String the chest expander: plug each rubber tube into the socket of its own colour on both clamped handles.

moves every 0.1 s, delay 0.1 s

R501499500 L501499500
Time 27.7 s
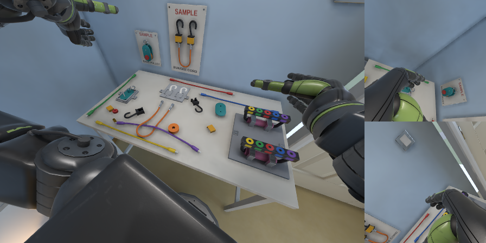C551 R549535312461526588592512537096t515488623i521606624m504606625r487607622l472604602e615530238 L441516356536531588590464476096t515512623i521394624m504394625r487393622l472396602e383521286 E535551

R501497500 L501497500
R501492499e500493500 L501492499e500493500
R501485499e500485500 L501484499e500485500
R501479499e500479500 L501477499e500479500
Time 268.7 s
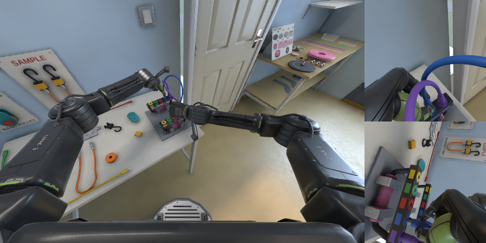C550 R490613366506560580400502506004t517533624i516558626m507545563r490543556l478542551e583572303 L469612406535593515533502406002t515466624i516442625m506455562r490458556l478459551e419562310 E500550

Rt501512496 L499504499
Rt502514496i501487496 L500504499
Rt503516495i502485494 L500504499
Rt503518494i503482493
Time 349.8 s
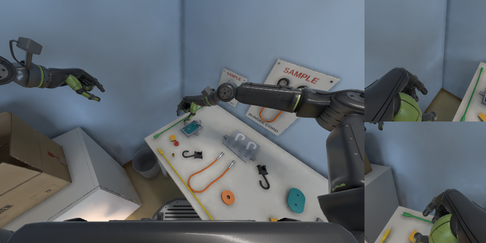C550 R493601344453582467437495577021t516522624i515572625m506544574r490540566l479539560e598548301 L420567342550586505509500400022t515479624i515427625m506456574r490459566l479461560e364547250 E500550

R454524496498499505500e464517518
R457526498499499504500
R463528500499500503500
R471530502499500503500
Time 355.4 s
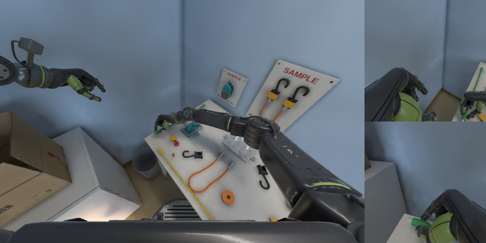C550 R461635349448577463435493575003t517535624i516560625m507545563r490542556l478541551e563580307 L421567342550586505509500400022t515479624i515427625m506456574r490459566l479461560e365548250 E500550

R501494499
R501488499501500500500 L501498499
R501482500502499499500e503485506
R502478500503498499500e504481507
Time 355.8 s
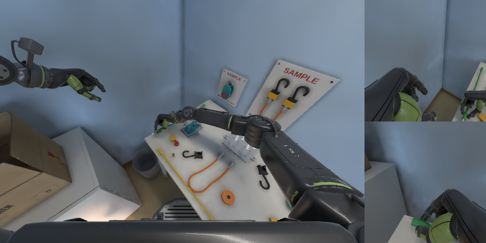C550 R461632349448577463435492575003t517534624i516560625m507545563r490543556l478542551e564576309 L421567342550586505509500400022t515479624i515427625m506456574r490459566l479461560e365548250 E500550

R507473503506497498500
R513471507509495498500
R518472510511494497500
R521474513511494497500
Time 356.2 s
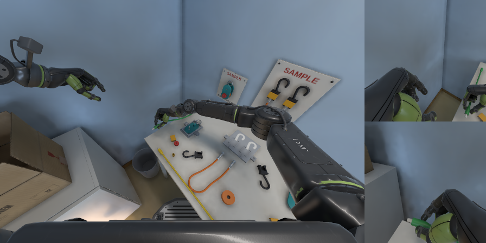C550 R465621352453582469430487570003t517534624i516560625m507545563r490543556l478542551e569568310 L421567342550586505509500400022t515479624i515427625m506456574r490459566l479461560e365547250 E500550

R523475514511494497500
R523476513511493496500
R523476513511493496500
R523476514511494497500
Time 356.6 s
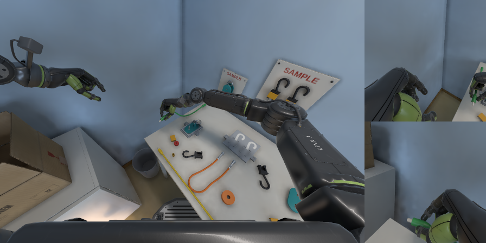C550 R473612358459588477424480562003t517534624i516560625m507545563r490543556l478542551e573564310 L421567342550586505509500400022t515479624i515427625m506456574r490459566l479461560e365547250 E500550

R523477514511494497500e510488499
R522475513511494497500e509487499
R521475512510494497500e508487499
R521473512511494497500e508487499
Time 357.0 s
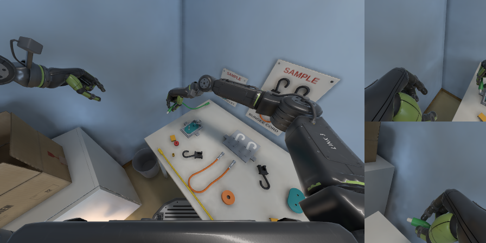C550 R482603365465593489418475551003t517534624i516560625m507545563r490543556l478542551e578559310 L421567342550586505509500400022t515479624i515427625m506456574r490459566l479461560e364547250 E500550

R520472510511494496500e507488499
R519470509511494496500e506489499
R518471508511494497500e506488499
R517470508511494497500
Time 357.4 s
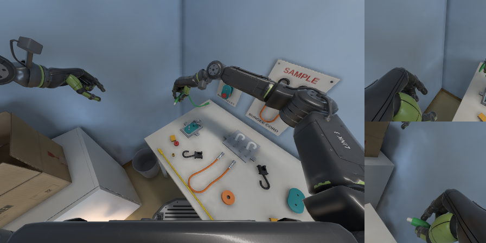C550 R492590371471596503412472538003t518534624i516560625m507545563r490543556l478542551e583552309 L421567342550586505509500400022t515479624i515427625m506456574r490459566l479461560e364548250 E500550

R517469508511494497500
R517469508511494497500
R516469507511494497500
R514468505511494496500
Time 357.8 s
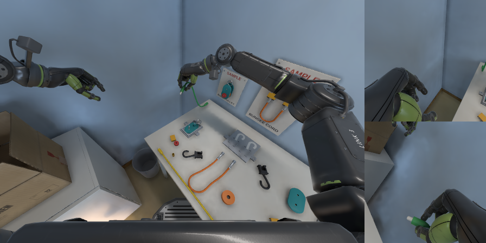C550 R498579375474595515408470526002t518535624i516559625m507545563r490543556l478542551e585548308 L421566342550586505509500400022t515479624i515427625m506456574r490459566l479461560e364547250 E500550

R511467502511494496500t498505498i501495499
R507465498511494497500t497499502i499504503m500499512r500497511l501497509e503482498
R503465493511494497500i499503503
R500465489511494497500t498501501i499500501
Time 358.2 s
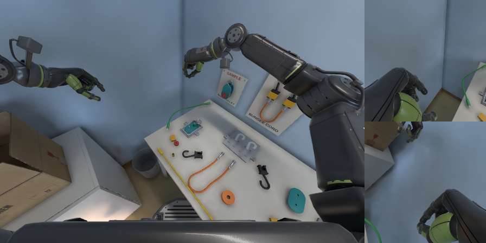C550 R502565377477593528405472513000t517541623i517554624m507544565r490542558l478541553e586543307 L421567342550586505509500400022t515479624i515427625m506456574r490459566l479461560e364547250 E500550

R497466487511494497500t499503500i500495500
R497472489509495497500t500507498i501492498m499500500r500501500
R499486494t502517494i503483493m500500497r500500497l500501498
Rt502516494l501500497
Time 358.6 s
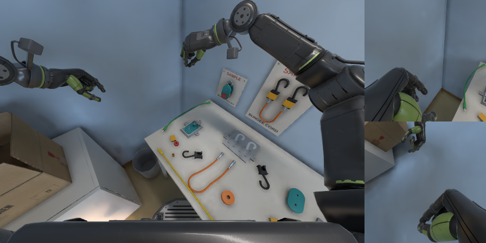C550 R501551373478588541403476500000t515542624i516552626m506544574r490540566l479539559e588536306 L421567342550586505509500400022t515479624i515427625m506456574r490459566l479461560e364548250 E500550

R501499500t501507498i501495498m500500497r500500497l501501497
R501499499t501504499i501497499m500500497r500500497l501501497
Ri501497499m500500497r500500497l500500498
Rm500500497r500501498l500501498
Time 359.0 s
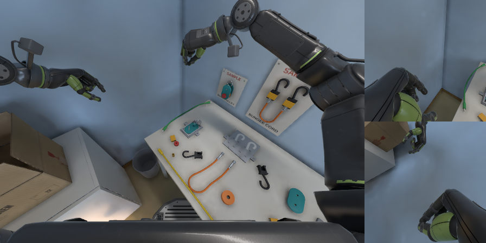C550 R501551373478589541403476500000t515542624i517553626m506544571r490540562l479540556e587536306 L421567342550586505509500400022t515479624i515427625m506456574r490459566l479461560e364547250 E500550

Rt500504498
hold
Rt500503498
Rl500499501
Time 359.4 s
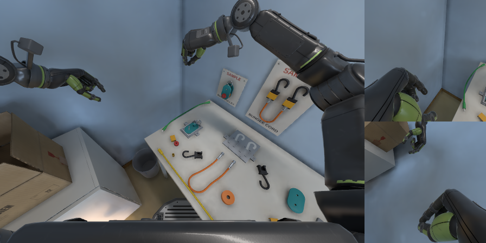C550 R501551373478589541403476500000t515542624i517553626m506544568r490541560l479541554e588536306 L421567342550586505509500400022t515479624i515427625m506456574r490459566l479461560e364547250 E500550

hold
Ri500497499
hold
hold
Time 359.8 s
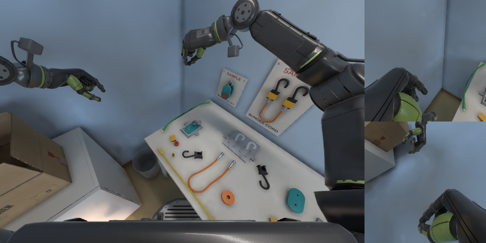C550 R501551373478589541403476500000t515542624i517553626m506544568r490541560l478540555e588536306 L421567342550586505509500400022t515479624i515427625m506456574r490459566l479461560e364547250 E500550

hold
Ri501497499
hold
hold
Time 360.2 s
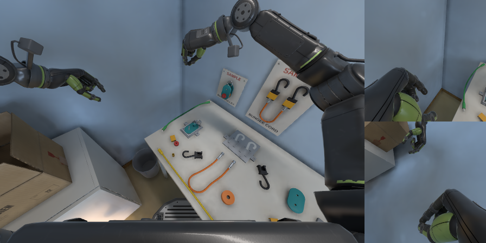C550 R501551373478589541403476500000t515542624i517553626m506544568r490541560l478540555e588536306 L421567342550586505509500400022t515479624i515427625m506456574r490459566l479461560e364547250 E500550

hold
hold
hold
hold
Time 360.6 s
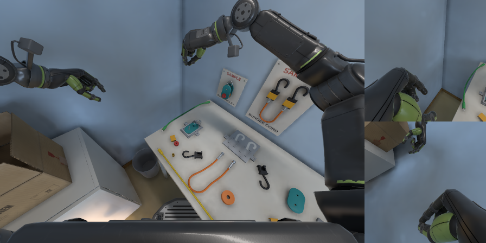C550 R501551373478589541403476500000t515542624i517553626m506544568r490541560l478540555e588536306 L421567342550586505509500400022t515479624i515427625m506456574r490459566l479461560e364547250 E500550

hold
B502501503
B509503514
B519508531
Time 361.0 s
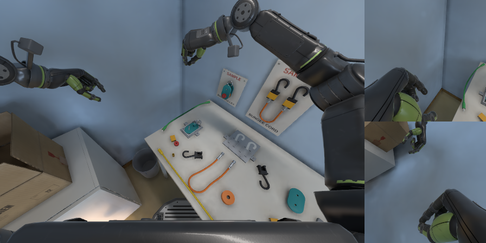C550 R501551373478588541403476500000t515542624i517553626m506544568r490541560l478540555e586536308 L421567342550586505509501400022t515479624i515427625m506456574r490459566l479461560e364548250 E500550

B527512545
B529512547
B523509537
B512505518
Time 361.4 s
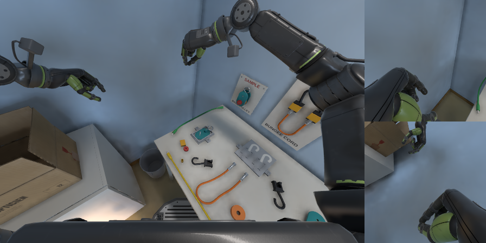C550 R501551373478589541403476500000t515542624i517553626m506544568r490541560l478540555e586536307 L421567342550586505509500400022t515479624i515427625m506456574r490459566l479461560e364547249 E500550

hold
hold
hold
hold
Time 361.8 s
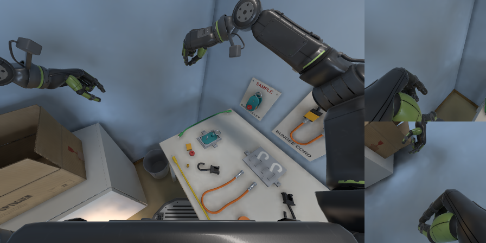C550 R502550372478588542403476500000t515542624i517553626m506544568r490541560l478540555e588536306 L421566341550586505509501400022t515479624i515427625m506456574r490459566l479461560e364547250 E500550

hold
hold
hold
hold
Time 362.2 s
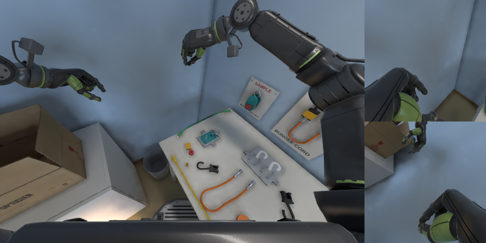C550 R501551373478589541403476500000t515542624i517553626m506544568r490541560l478540555e588536305 L421567342550586504509500400022t515479624i515427625m506456574r490459566l479461560e365547249 E500550

hold
R502513493493503502500t500503499 L505497500
R501528489485506503500t500498500i499502500m500500502r500500501l501500501 L507498503
R501535488482507504500t500487501i498512501m500500504r500500502l500500502 L505498503
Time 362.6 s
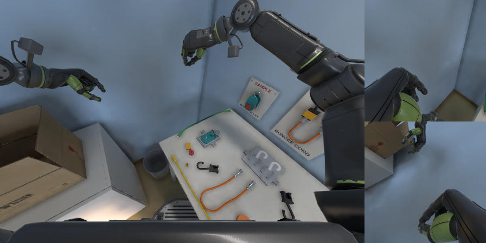C550 R501555371478591535403475505000t515542624i517553626m506544568r490541561l478540555e589539306 L422567342550586505509501400022t515479624i515427625m506456574r490459566l479461560e365548252 E500550

R502534487483507504500t500479500i498519500m500500506
R503534485483507504500t500481500i499518500m500499504r500500502l500500502e506514498
R503533484482507504500t500489500m500500502r500500502e507514497 L502498498500500501500
R503533486483507504500m500500501r500500502l500500502e504515499
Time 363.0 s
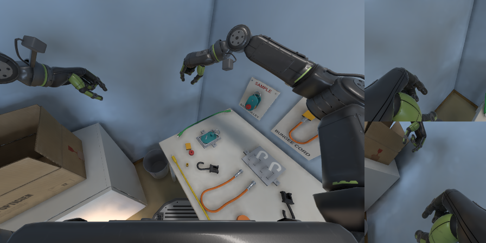C550 R502568366476596516406473520018t515524624i515570626m506543573r490541563l478540557e591543304 L422566343550586505509500400022t515479624i515427625m506456574r490459566l479461560e365548251 E500550

R502533487483506504500t501500500r500500502e503517498 L501499499
R503536487482506504500i500499500e503518498
R502532486483507504500t500501500r500499501e503518497
R503535486483507503500l501499501e503520496
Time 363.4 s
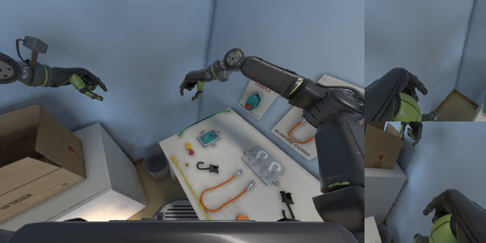C550 R502583359470595493410475536024t515520624i515574626m506543574r490541565l478540559e593550303 L422566343550587505509500400022t515479624i515427625m506456574r490459566l479461560e365548252 E500550

R503534486483507504500e503518496
R503536486483507504500
R502535486483507504500i500499499
R501539487483507504500
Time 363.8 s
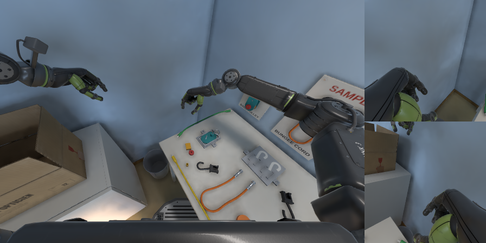C550 R502600352463588470417482552023t515521624i515574626m506543574r490540566l479539560e595561301 L422567343550587505509500400022t515479624i515427625m506456574r490459566l479461560e365548252 E500550

R500543490484506503500
R498542494488504503500
R496540497492503502500e488521500
R494537501495502501500
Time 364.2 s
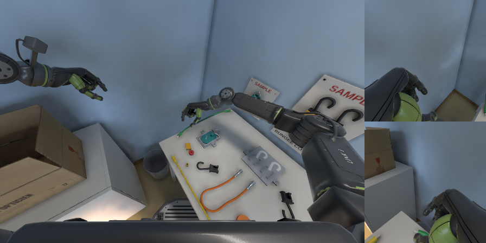C550 R502618348456578455422491562022t515521624i515573625m506543574r490540566l479539560e591572300 L422567343549587505509500400022t515479624i515427625m506456574r490459566l479461560e365548252 E500550

R493533504
R493531505
R493529505
R496518503
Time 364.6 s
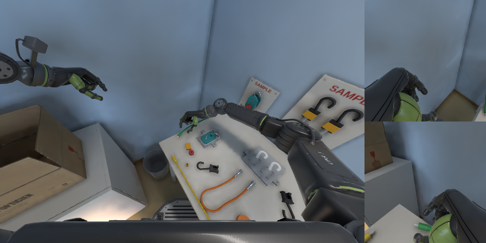C550 R499631350455576453422493563022t515521624i515573625m506543574r490540566l479539560e585579301 L422567343550587505509500400022t515479624i515427625m506456574r490459566l479461560e365548252 E500550

hold
hold
hold
R501499499
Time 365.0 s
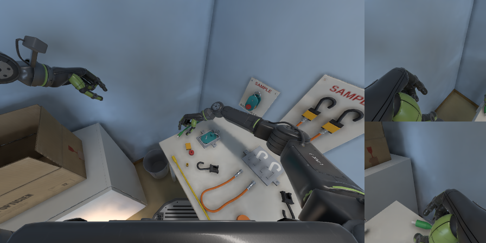C550 R497636351455576454423492563022t515521624i515573625m506543574r490540566l479539560e582581301 L422567343550587505509500400022t515479624i515427625m506456574r490459566l479461560e365548252 E500550

hold
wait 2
R498503501t500504500i499497500
R495506503
R493507503t500504500
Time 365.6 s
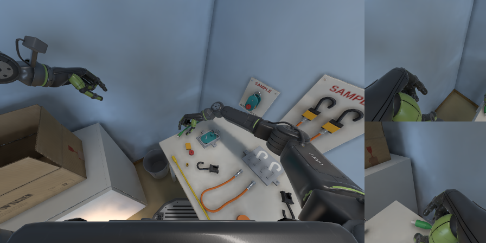C550 R497637352455576454423492563021t515522624i515572625m506543574r490540566l479539560e581582301 L422567343550587505509500400022t515479624i515427625m506456574r490459566l479461560e365548252 E500550

R494507503500501500500t500500501
R496507502t500505499i501495499m500500499l500500499
R499507501t500502500i500497501m499500500l500501500
R500507500t501509498i501494499m500500499r500500499l500500499
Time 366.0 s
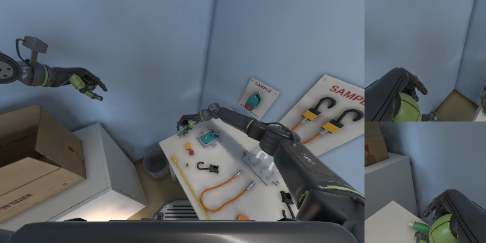C550 R494640353455576454423493563016t515525625i515569625m506543574r490540566l479539560e577584302 L422567343550587505509500400022t515479624i515427625m506456574r490459566l479461560e365548252 E500550

R500507500t500499500i500500501m500500501r500500501l500500501
R500506499
R501506499r500500501
hold
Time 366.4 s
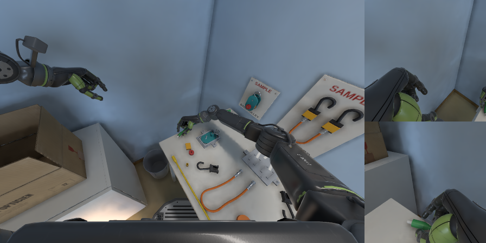C550 R494644353455576454423493564013t515527624i515568626m506543574r490540567l479539560e574586301 L422567343550587505509500400022t515479624i515427625m506456574r490459566l479461560e365548252 E500550

Rl500500499
hold
Rt498499501
Rt498503501i500494500
R501501498
R502501497t499505500i500493500
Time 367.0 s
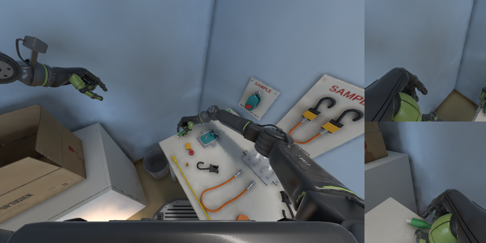C550 R494644354455576454423493564013t516527625i515567626m506543574r490540567l478539559e574586302 L422567343550587505509500400022t515479624i515427625m506456574r490459566l479461560e365548252 E500550

Rt499506500i501493500
Rt499506500i501493500
Rt498506499i500496499
Rt499510497i502489496m500500499r500500499
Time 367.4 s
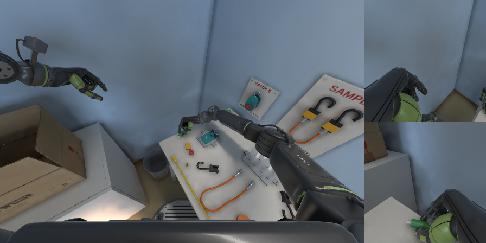C550 R494644354455576454423493564005t517532625i516559627m506543574r490540567l478539559e574586302 L422567343550587505509500400022t515479624i515427625m506456574r490459566l479461560e365548252 E500550

Rt500519493i503481492m500500497r500500497l501501498
Rt501526489i505474488
Rt501526489m500500497r500500497l501501497
Rt501526489i505474488m500500497r500500497
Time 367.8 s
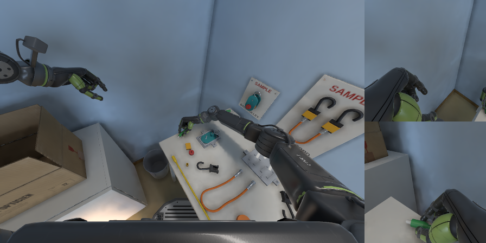C550 R494644353455576454423493563002t517533624i516557626m506543572r490540564l479540557e574586301 L422567343550587505509500400022t515479624i515427625m506456574r490459566l479461560e365548252 E500550

Rm500500497r500500497l500500498
Rm500500497r500500497l500500498
hold
R501496499m500500497r500501497l500501498
R501490498e505492503
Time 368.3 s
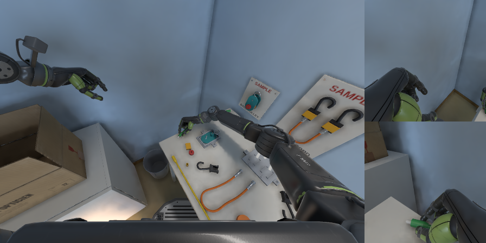C550 R494644353455576454423493563002t517534624i516557626m506544568r490540560l479540554e574586301 L422567343550587505509500400022t515479624i515427625m506456574r490459566l479461560e365548252 E500550

R501482499t500522492i504477490m500500497r500501498l500501498
R502477498t500515495i503484494m500500497r500501498l500501498
R506472493t500512496i502487495
R511469488m500501498r499501499
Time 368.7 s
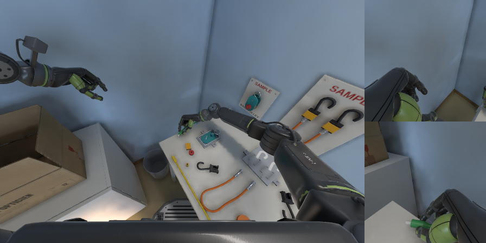C550 R494639353455576454423493564003t516533624i517558626m506544565r490541557l478542552e578582302 L422567343550587505509500400022t515479624i515427625m506456574r490459566l479461560e365548252 E500550

R515469485500500500500t501514496i501486495r499501499
R518471482t501517495i502483494
R519471482504498499500t502520494i503481493r500501499e529479492
R519470484509496498500t502522492i504479491
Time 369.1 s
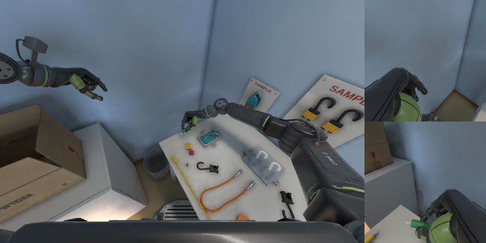C550 R500626347455577454423493564004t516533625i516558626m507545563r490542556l478542551e590576299 L422567343550587505509500400022t515479624i515427625m506456574r490459566l479461560e365548252 E500550

R519469487511494498500t503524490i505476489
R520469490510494498500t503526489i505474488r500501500
R521469493510495498500
R522468495511495498500
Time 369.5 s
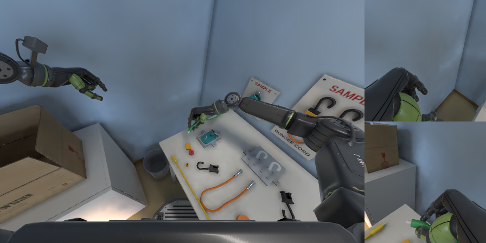C550 R509612342461585464418486556003t516533624i516557626m507545563r490543556l478542551e604565293 L422567343550587505509500400022t515479624i515427625m506456574r490459566l479461560e365548252 E500550

R522468495511495498500
R522468496510495498500t502524491i504477490e515483489
R523470497510494498500t502521492i504478491e514482489
R524471499510494498500t502519493i503481492e512487489
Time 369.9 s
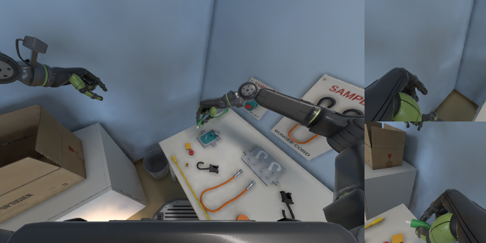C550 R519599341466591476414480547003t516533624i517557626m507545563r490543556l478542551e611557288 L422567343550587505509500400022t515479624i515427625m506456574r490459566l479461560e365548252 E500550

R525472500510495498500t501512496i501487495e512491487
R526473502511495498500e511490488
R527474502511495497500
R527475502510495497500
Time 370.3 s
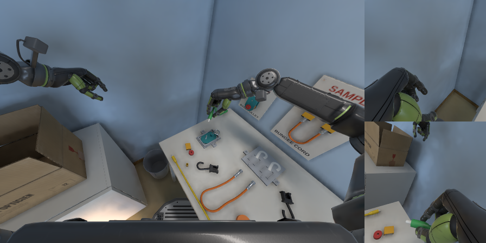C550 R530588342470595489410476536004t516533624i516557626m507545563r490543556l478542551e616553282 L422567343549587505509500400022t515479624i515427625m506456574r490459566l479461560e365548252 E500550

R527474503510495498500
R528475503511495498500
R527475503511495498500
R525476503510495498500
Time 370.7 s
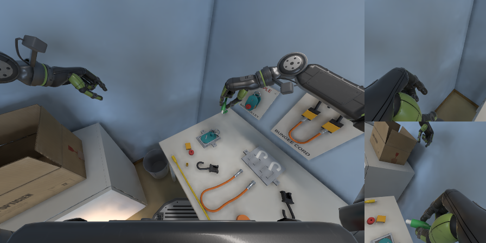C550 R540578344474596501407475527004t516532624i516557626m507545563r490543556l478542551e619551279 L422566343549587505509500400022t515479624i515427625m506456574r490459566l479461560e365548252 E500550

R515484501506497498500
R506494500
hold
hold
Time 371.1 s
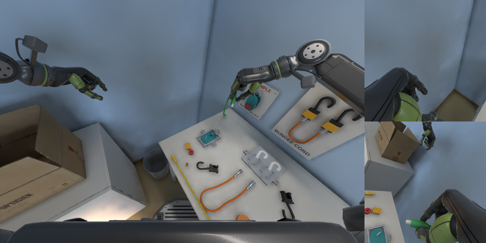C550 R547572346476597509406474521004t516532624i516557626m507545563r490543556l478542551e620549276 L422566343549587505509500400022t515479624i515427625m506456574r490459566l479461560e364548252 E500550

hold
hold
R499499498
hold
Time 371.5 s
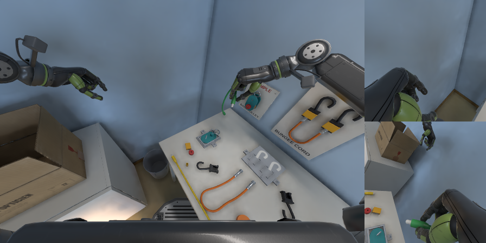C550 R547572346476597508406475521004t516532624i516557626m507545563r490543556l478542551e620549276 L422566343549587505509500400022t515479624i515427625m506456574r490459566l479461560e364548252 E500550

hold
Rt502513496i502488496
hold
hold
